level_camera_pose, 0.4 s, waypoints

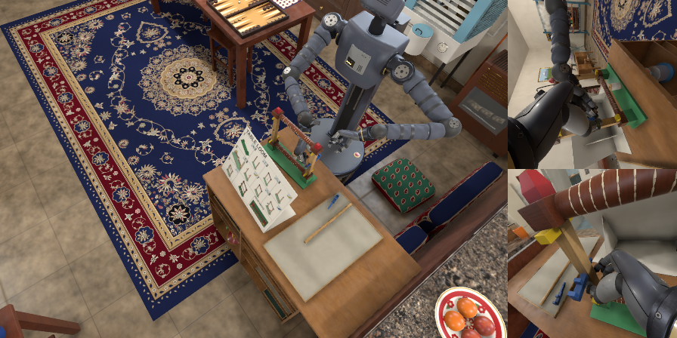R 335 1348 810, 54 57 -62, -75 0 -66, 7, tips 15 38 121, 13 74 127, 7 45 63, -10 43 56, -22 41 51. L 445 1314 881, -60 64 -49, 66 4 -75, 15, tips 15 -26 124, 15 -68 125, 6 -43 74, -10 -41 66, -22 -39 59. Base. Camera 1499, 4 87 50, 100 -4 0
R584837453554557438425500434007t500500500i500500500m500500500r500500500l500500500 L611829470440564451566504425015t500500500i500500500m500500500r500500500l500500500 B500500500

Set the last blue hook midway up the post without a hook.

R583837453554558439425500434030t499479503i501505498m500500507r500499505l500499504 Lm500500499l501500499
